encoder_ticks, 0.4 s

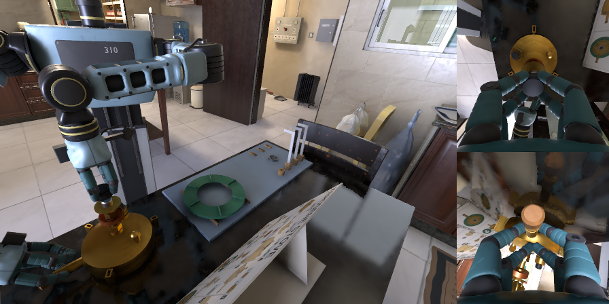R joints 44 42 -64 70 -64 63 -27, 494 -131 818, -5 78 -63, -88 -33 -34, 14, tips 19 -16 130, 19 14 130, -19 5 130, -19 -5 130. L joints 93 10 -95 83 -86 87 92, 463 -23 984, -1 1 -100, 94 34 -1, 13, tips 19 15 131, 19 -14 130, -19 -15 130, -19 15 130. Torso joints 724. Base. Camera 892 77 1302, -78 37 -51, 40 92 5
2553,2524,1315,2844,1322,2761,1737,14,19,-16,130,19,14,130,-19,5,130,-19,-5,130,3108,2165,967,2995,1068,3034,3099,13,19,15,131,19,-14,130,-19,-15,130,-19,15,130,724,0,0,2048

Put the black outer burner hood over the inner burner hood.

2553,2524,1315,2842,1322,2763,1737,0,19,-3,125,18,-8,119,-19,-16,118,-19,17,118,3104,2168,964,2999,1060,3025,3095,0,19,11,129,19,-9,128,-19,-10,128,-19,10,128,724,0,0,2048
